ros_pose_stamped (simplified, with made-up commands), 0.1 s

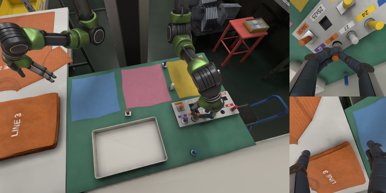R 258 -498 148, 0 0 -100, 34 94 0, 126, tips 0 -75 146, 12 74 147, -12 74 147. L 591 199 77, 5 -9 -99, 68 74 -3, 1, tips 0 9 144, 12 -5 145, -12 -12 146. Base. Camera 758 -100 707, -45 11 -89, 23 97 0
right_pose: {position: {x: 0.2576, y: -0.4980, z: 0.1483}, orientation: {x: 0.175, y: 0.985, z: 0.000, w: 0.002}}
right_gripper: {position: 0.1261}
right_thumb: {thumb_x: 0.0000, thumb_y: -0.0749, thumb_z: 0.1456}
right_index: {index_x: 0.0115, index_y: 0.0736, index_z: 0.1467}
right_middle: {middle_x: -0.0115, middle_y: 0.0736, middle_z: 0.1467}
left_pose: {position: {x: 0.5906, y: 0.1990, z: 0.0768}, orientation: {x: 0.362, y: 0.931, z: -0.032, w: 0.041}}
left_gripper: {position: 0.0009}
left_thumb: {thumb_x: 0.0000, thumb_y: 0.0094, thumb_z: 0.1440}
left_index: {index_x: 0.0115, index_y: -0.0053, index_z: 0.1453}
left_middle: {middle_x: -0.0115, middle_y: -0.0119, middle_z: 0.1462}
base: {forward: 0.0000, left: 0.0000, turn_left: 0.000}

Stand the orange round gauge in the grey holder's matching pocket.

right_pose: {position: {x: 0.2576, y: -0.4979, z: 0.1484}, orientation: {x: 0.175, y: 0.985, z: 0.000, w: 0.001}}
left_pose: {position: {x: 0.5909, y: 0.1995, z: 0.0761}, orientation: {x: 0.361, y: 0.931, z: -0.040, w: 0.033}}
left_gripper: {position: 0.0000}
left_thumb: {thumb_x: 0.0000, thumb_y: -0.0017, thumb_z: 0.1388}
left_index: {index_x: 0.0115, index_y: -0.0001, index_z: 0.1432}
left_middle: {middle_x: -0.0115, middle_y: 0.0021, middle_z: 0.1402}
base: {forward: 0.0001, left: -0.0001, turn_left: 0.000}
